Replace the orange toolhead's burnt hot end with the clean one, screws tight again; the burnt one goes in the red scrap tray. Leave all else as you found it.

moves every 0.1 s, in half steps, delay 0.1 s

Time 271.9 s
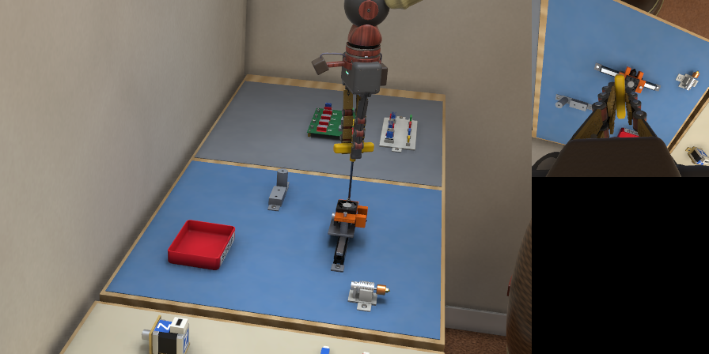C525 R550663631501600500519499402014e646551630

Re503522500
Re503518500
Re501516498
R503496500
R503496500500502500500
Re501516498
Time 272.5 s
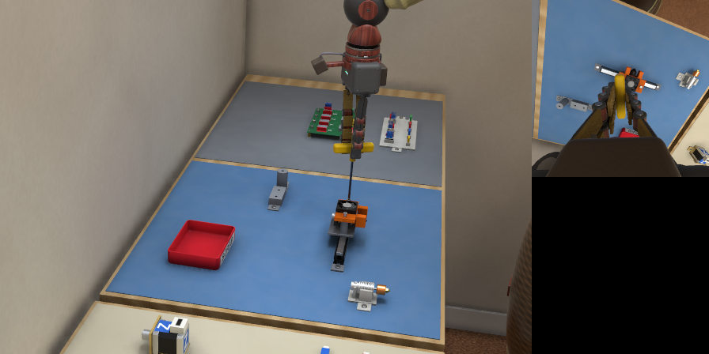C525 R550663631502600499518499402014e646552631

R504498501
R504500501
R502504501
R502506501500492500500
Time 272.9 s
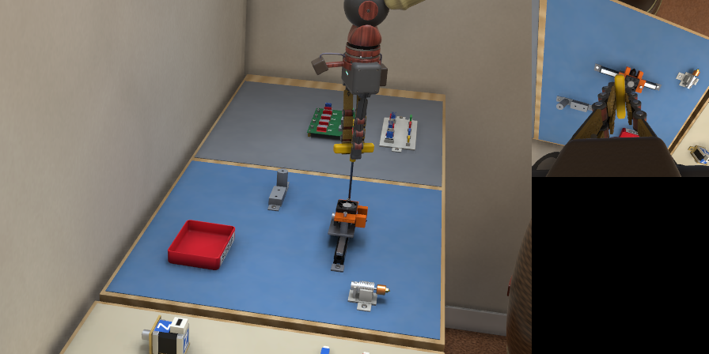C525 R550663631502600499517499402014e646553630

R503504500500450503500
R504498501500406503500
R503498500500386500500
R502498501500382500500
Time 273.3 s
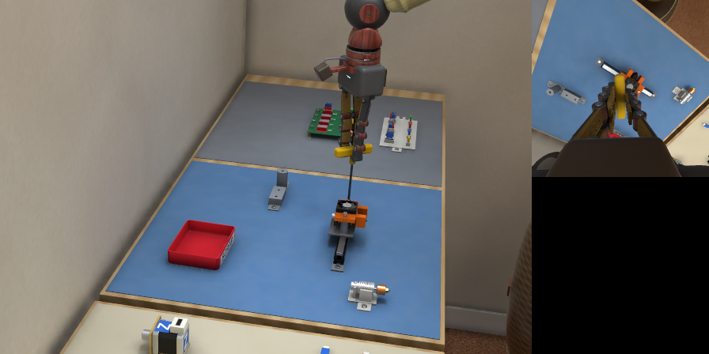C525 R550664631501600500551500414014e646553630

R502498501500380500500
R504498501499380502500
R503498500500380500500
R503498500500380500500
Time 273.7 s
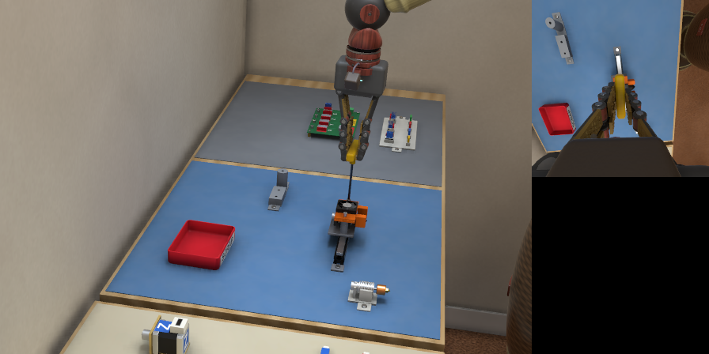C525 R550664631500600501599500485014e646553630

R502498501500380500500
R503498503500380500500
R503498500500382500500
R503498500500382500500
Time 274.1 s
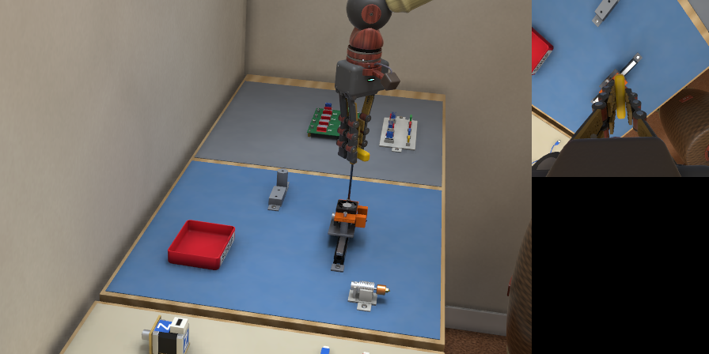C525 R549664631499600500574500567014e647553630

R503498500500380500500
R503498500500380500500
R503498500500380500500
R503498500500380500500
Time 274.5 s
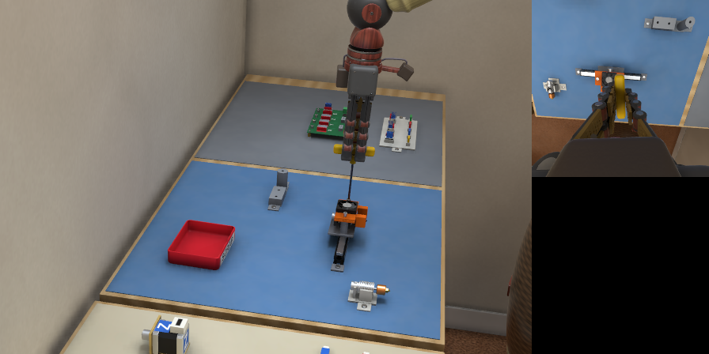C525 R549664631499600499495500600014e647552630

R504498501500380500500
R504498501500380500500
R504498501500380500500
R503498500502380501500
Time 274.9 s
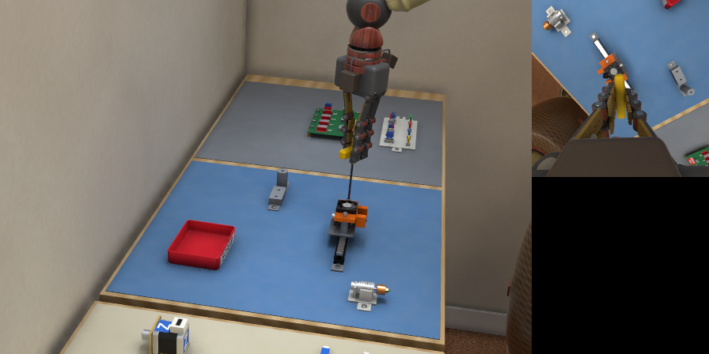C525 R549664631499600498419500559014e647552631

R504498501502382501500
R504498501502382501500
R504498501500380500500
R503498500500388500500
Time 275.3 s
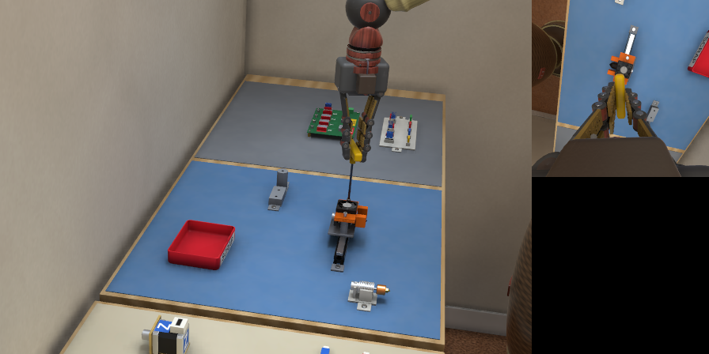C525 R550664631500600498403500475014e646553631

R503498500500430500500
R503498500500474500500
Re500514500
hold
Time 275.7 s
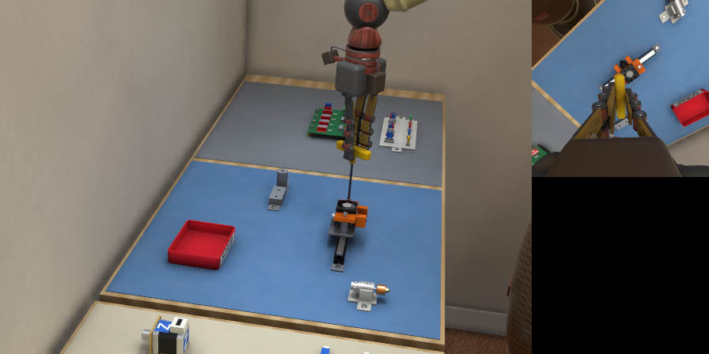C525 R550664631501600499430500429014e646553630

hold
R504492501
R504488501499508502500
R504486501500548500500
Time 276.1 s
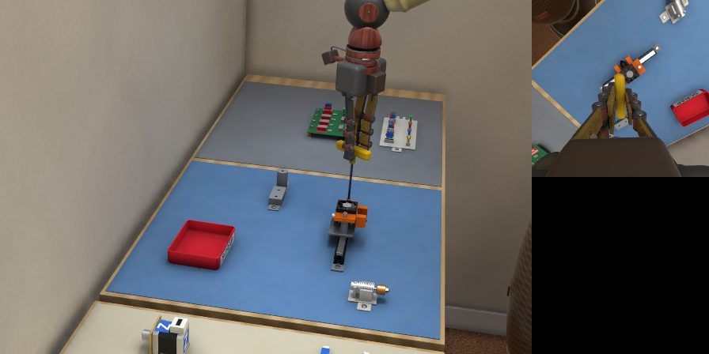C525 R550664631501600499430500429014e646553631

R502490501498594499500
R500494500498616499500
R502498501500618500500
R503498503500618500500
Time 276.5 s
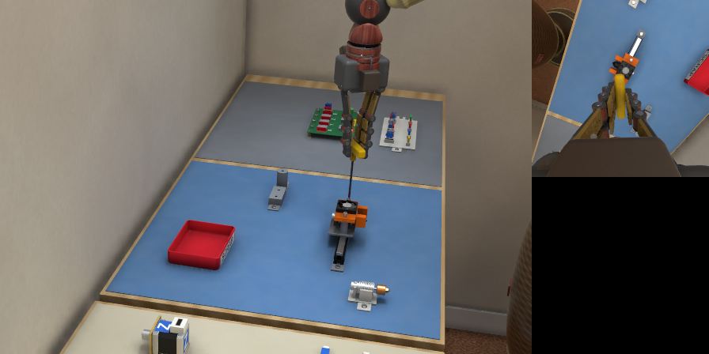C525 R550662631501600498402500478014e647553631

R504496501500618500500
R502496501498620499500
R502496501498620499500
R502496501500620500500
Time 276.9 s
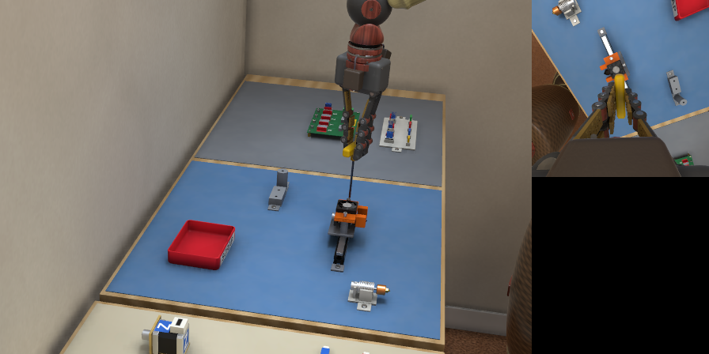C525 R550662631500600499421501562014e647553631

R502496501500618500500
R504496501499618502500
R504498501499620502500
R503496503498620499500
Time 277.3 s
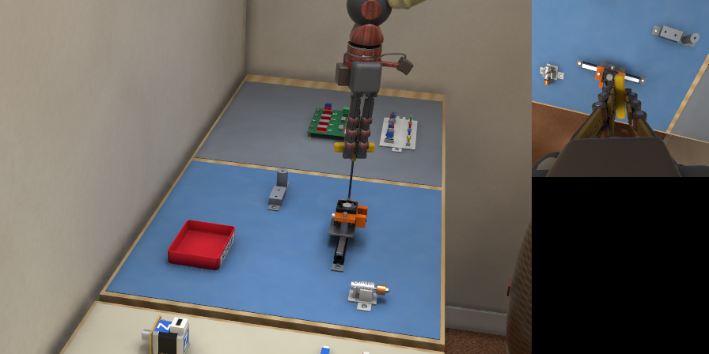C525 R549662631499600499498501600014e648552630

R502496501498620499500
R502498501498620499500
R504496501500620500500
R504496501500620500500
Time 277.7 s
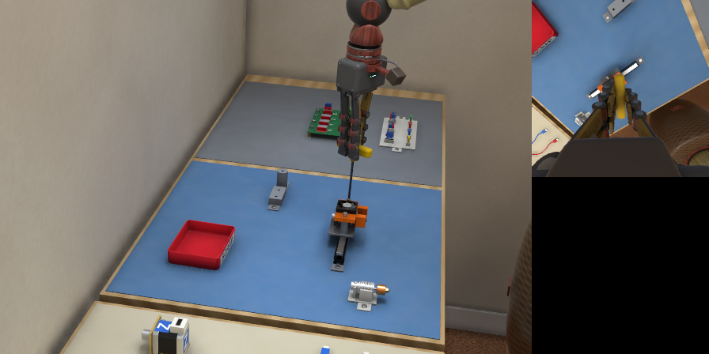C525 R549663631500600500576500564014e647552630

R504496501499620502500
R502496501499618502500
R502496501500618500500
R504496501498620499500
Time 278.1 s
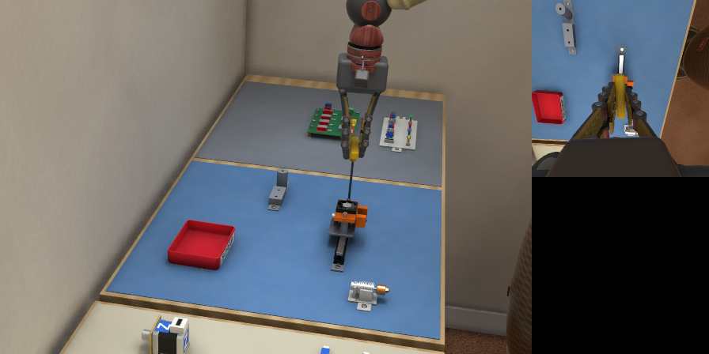C525 R550663631500600500598500481014e647552630

R504496501498620499500
R504496501500620500500
R503496500500612500500
R503496500500570500500
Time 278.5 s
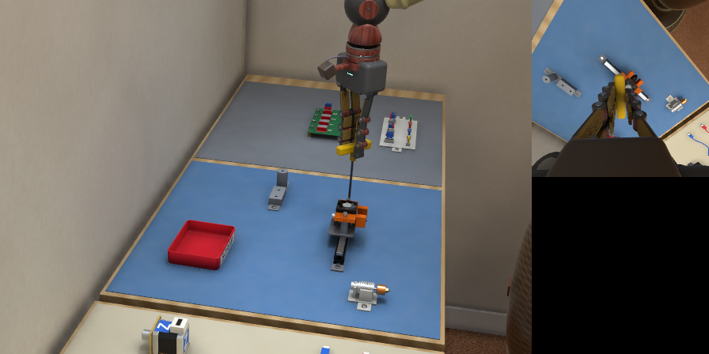C525 R550663631501600500547499412014e646552630

hold
R503498500500504500500
Re500512500
hold
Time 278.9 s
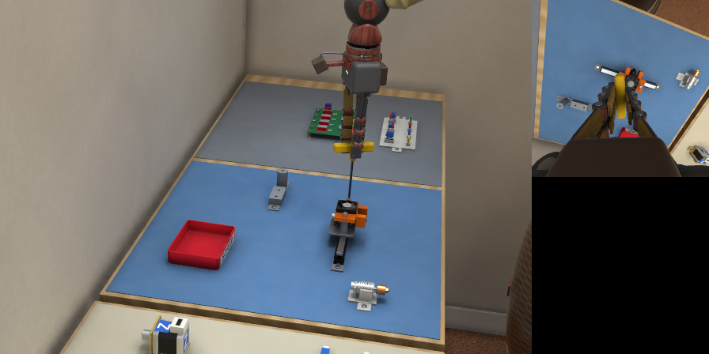C525 R550663631501600500518499402014e646552630

hold
R503498503
R503500503
R503504503
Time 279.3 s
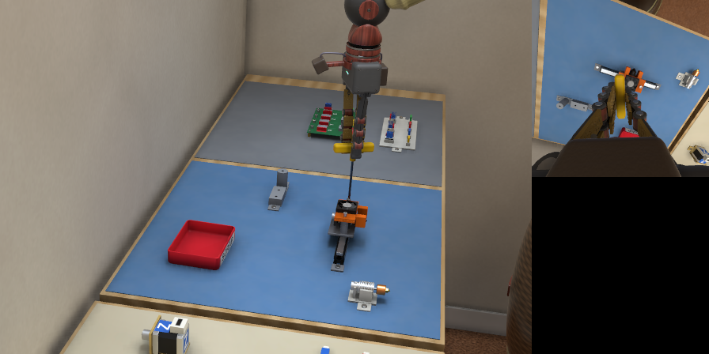C525 R550663631501600500518499402014e646553630

R503506500500492500500
R503502500499452502500
R504498501500408500500
R503498503500386500500
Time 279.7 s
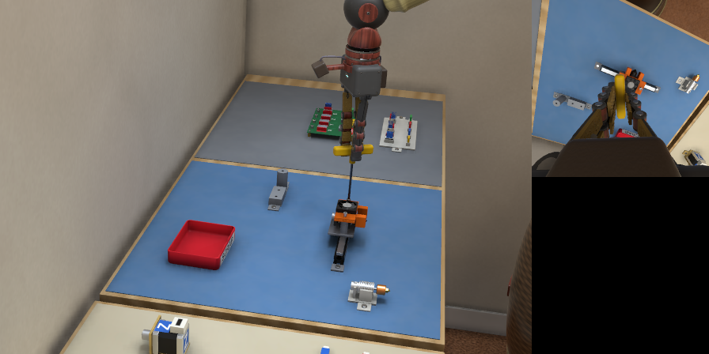C525 R550664631501600500532499405014e646553630

R502498501500382500500
R502498501500382500500
R503498500500382500500
R504498501500382500500
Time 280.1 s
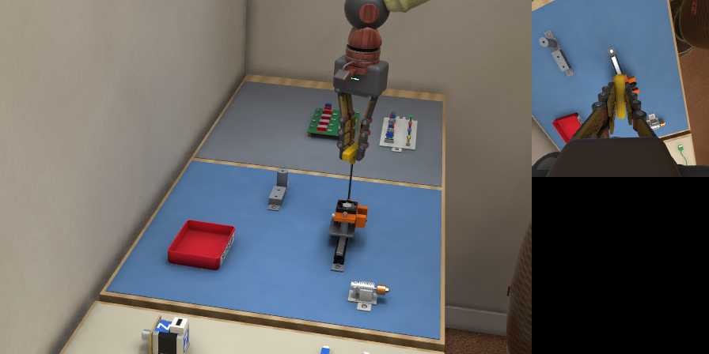C525 R549664631501600501593499462014e646553630

R504498501500382500500
R504498501500384500500
R502498501500384500500
R502498501500382500500
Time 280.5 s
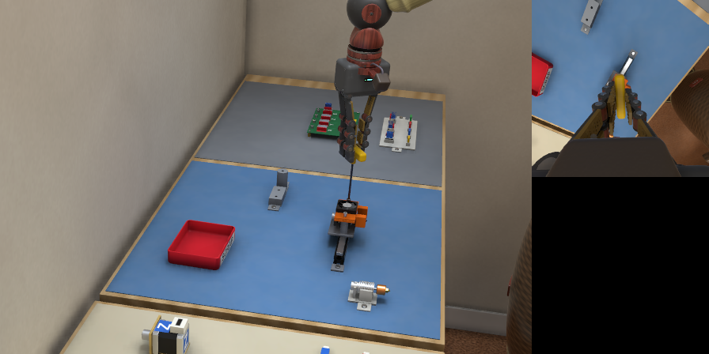C525 R550664631499600501588500547014e647553630

R503498500500382500500
R503498500502382501500
R503498500502382501500
R503498500500382500500
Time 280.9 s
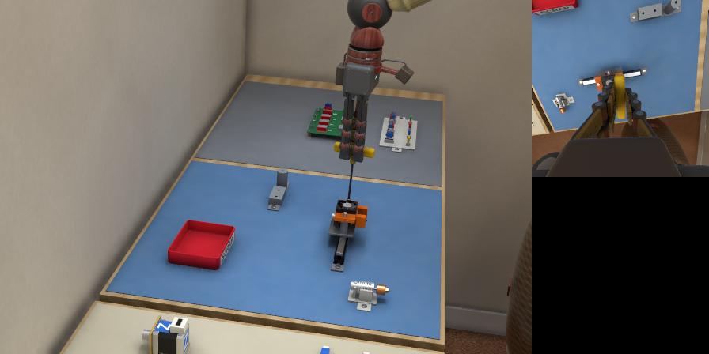C525 R549664631499600499521501598014e647553630

R503498500500382500500
R503498500500382500500
R504498501502382501500
R504498501502382501500
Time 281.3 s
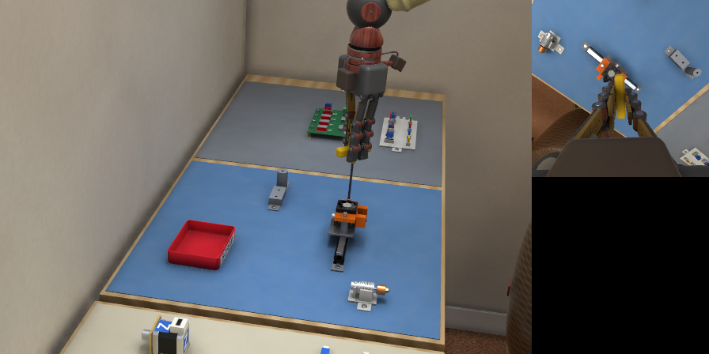C525 R549664631499600498438501578014e647553631

R504498501502382501500
R504498501500382500500
R504498501500382500500
R503498500502382501500
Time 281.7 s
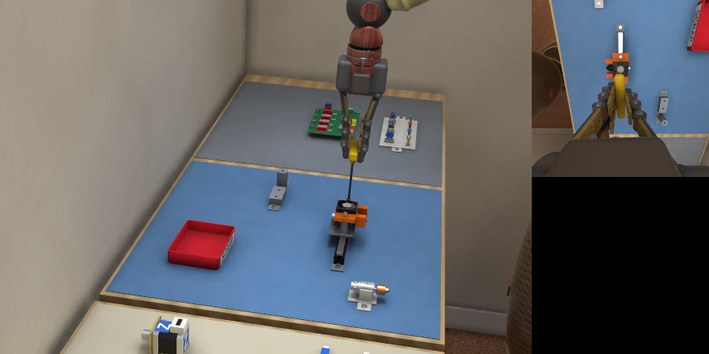C525 R550664631500600498400500503014e647553631

R503498500502382501500
R503498503502382501500
R503498503500386500500
R503498503500408500500
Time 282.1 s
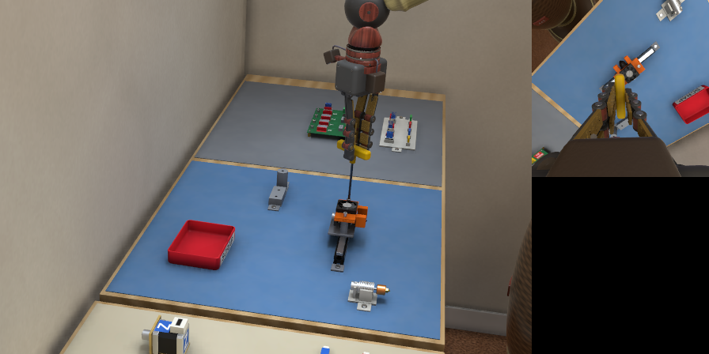C525 R550664631501600499434500425014e646553631

R503498500502436501500
R503498500502466501500
R503498500500488500500
Re499514502
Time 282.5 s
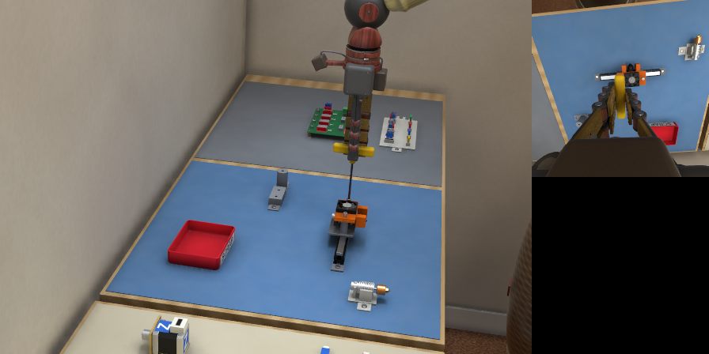C525 R550664631501600500479500402014e646553630

hold
hold
R503484503
R499470507499508502500
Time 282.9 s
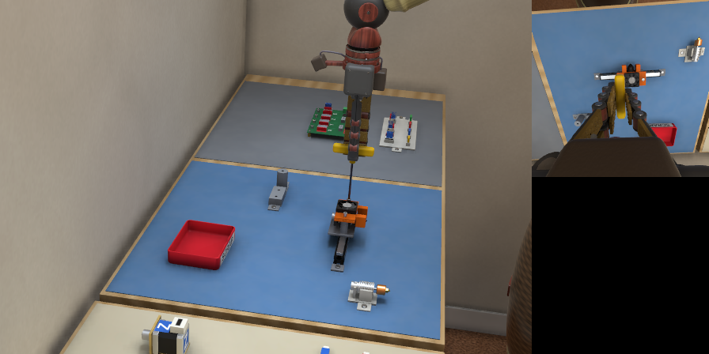C525 R550664631501600499480500402014e646553630

R486470525499544502500
R473484543500582500500
R462498560500602497500
R454504569500604500500
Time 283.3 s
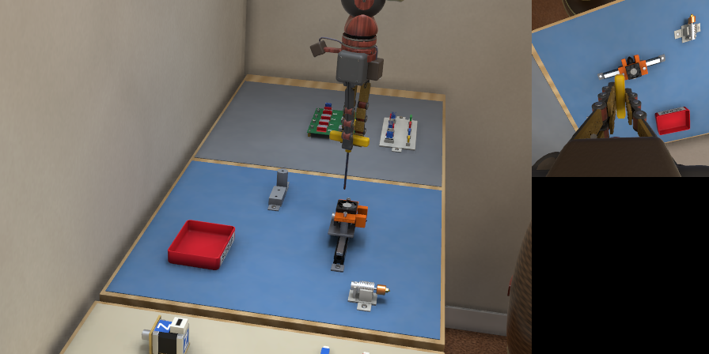C525 R547659636501600499451499413014e644553632

R453506573502604501500
R456504573502604501500
R457504571502604501500
R456504570502604501500
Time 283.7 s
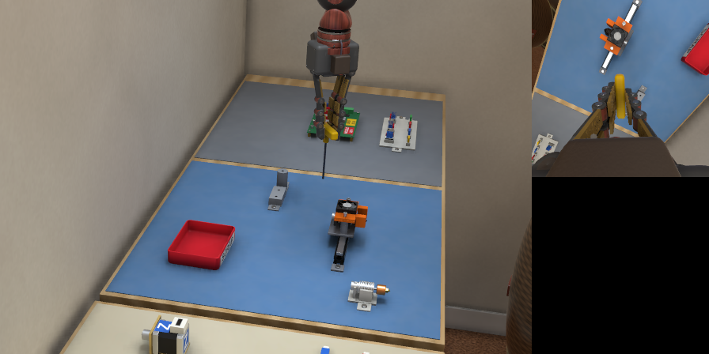C525 R536661651501600498404500473014e634557637

R454506572500604500500
R454506572500606500500
R456506570502606501500
R460504565503604500500
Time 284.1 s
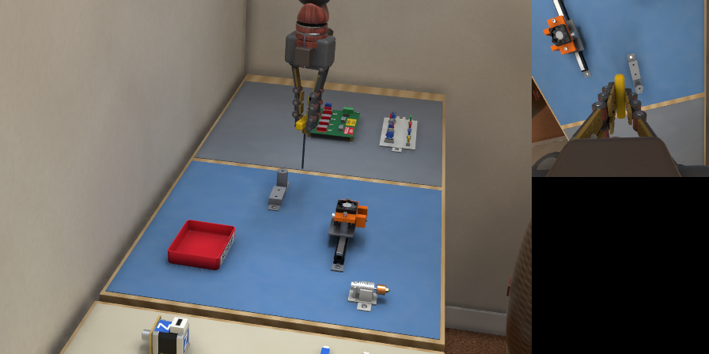C525 R526663666500600498413502549014e624563644

R467510554503604500500
R476518537502604501500
R490526521502604501500
R498522509502598501500
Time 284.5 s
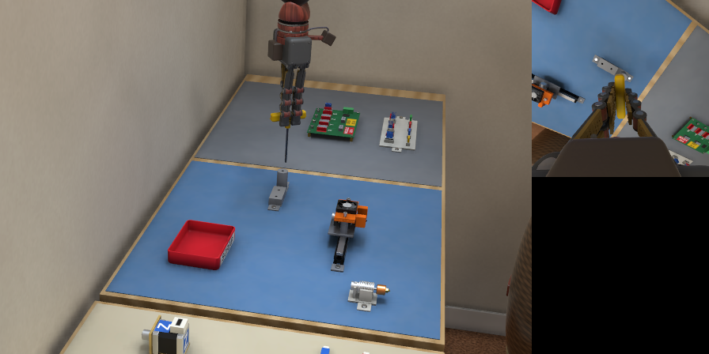C525 R518667678500600499472501596014e616569650

R503512503502562501500
R504502501499522502500
hold
R502498501
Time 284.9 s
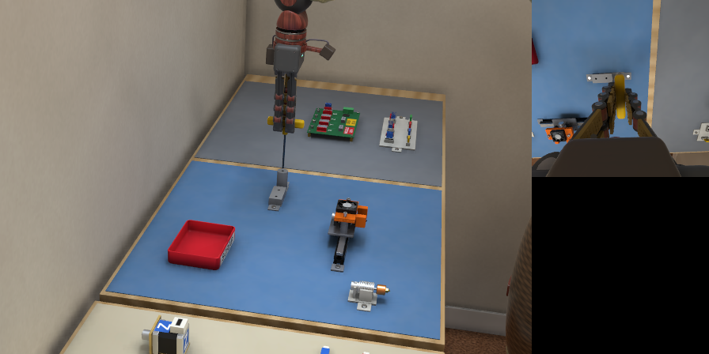C525 R517670679500600500518500598014e615570650

R502498501500500500500
hold
hold
hold
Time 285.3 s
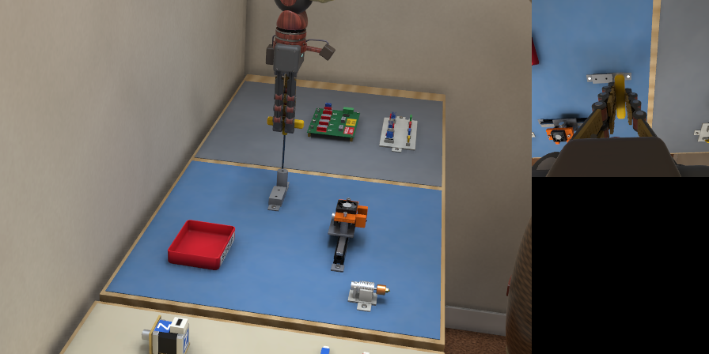C525 R517670679500600500519500598014e615571651

hold
R504502498
R504506498
R504508498
R504506501
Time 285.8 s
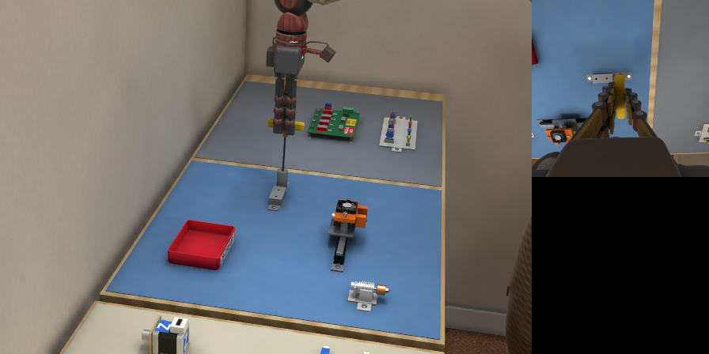C525 R517672678500600500519500598014e615571650

R504504501
hold
hold
R502510501
R502526501
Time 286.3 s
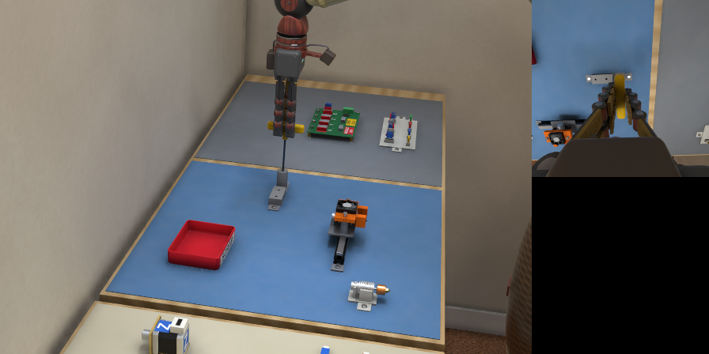C525 R517673679499600500519500598014e615571650

R502534501
R503528500
R504520501
R504514501
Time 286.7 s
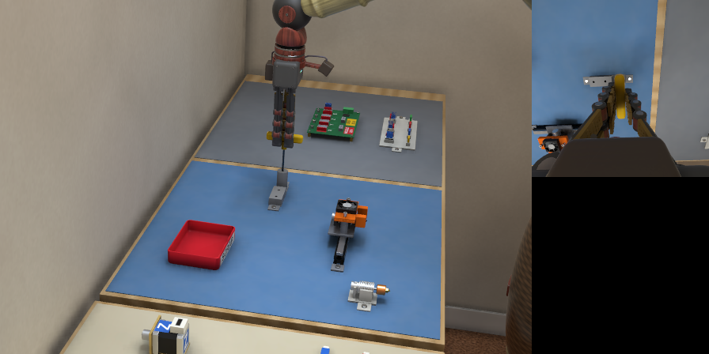C525 R517680679500600500519500598014e613573651

R503506500
R503500500
hold
hold
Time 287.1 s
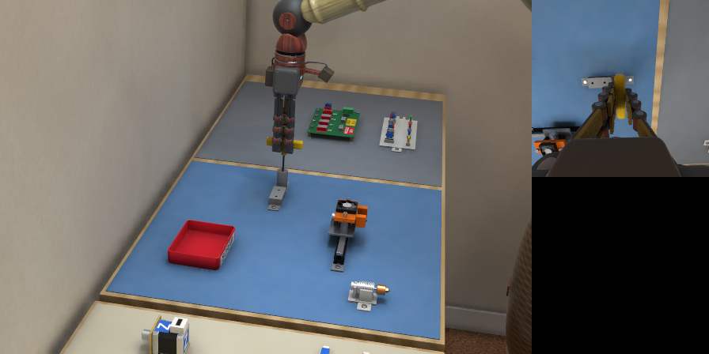C525 R517682678499600500519500598014e612574651

R504496501500500500529
hold
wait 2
R502496501
hold
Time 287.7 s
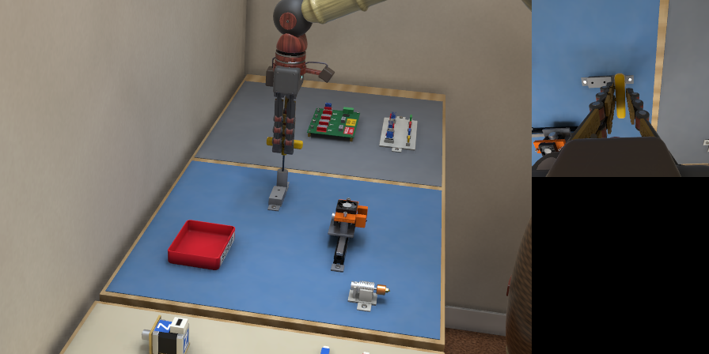C525 R517682678500600500519500598024e612574651

hold
hold
hold
hold
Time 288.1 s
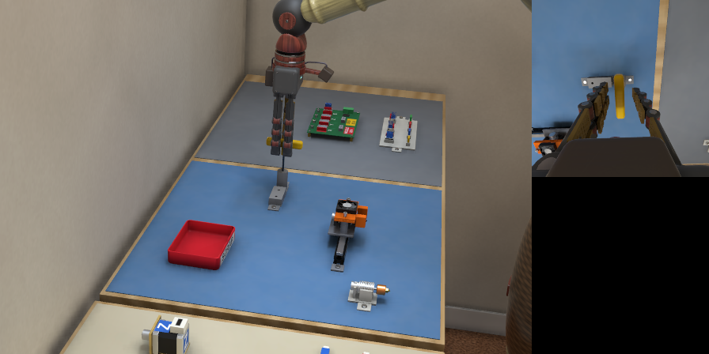C525 R517682679500600500519500598044e612574651

hold
R503476500
R504454498500500500540
R512436489502500504540
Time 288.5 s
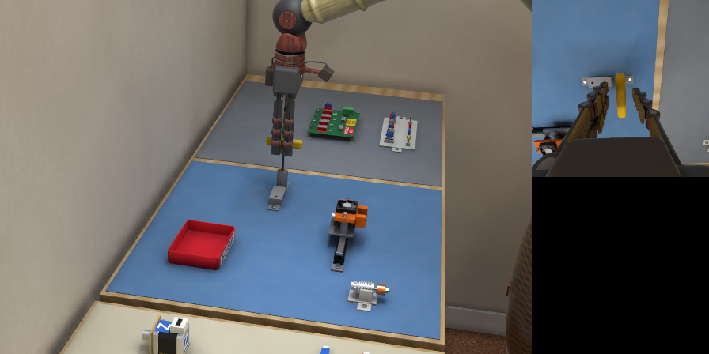C525 R517681678500600500519500598043e613573651

R523438473502500510540
R540458447503500518540
R553486427503500524540
R558504418503500527540
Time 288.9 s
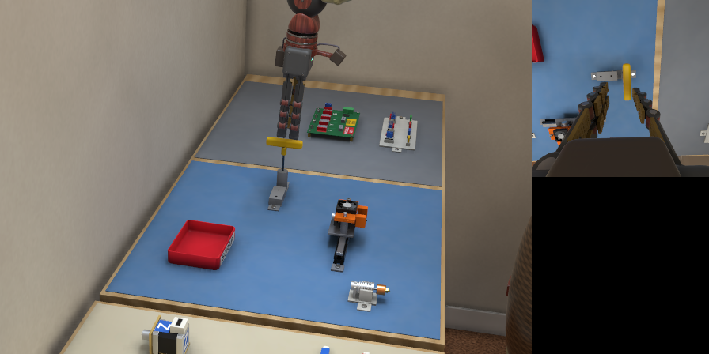C525 R521670672492600501519500598043e624564646

R556508416505500528540
R556512419505498528540
R556514419503498527540
R556514419503500527540
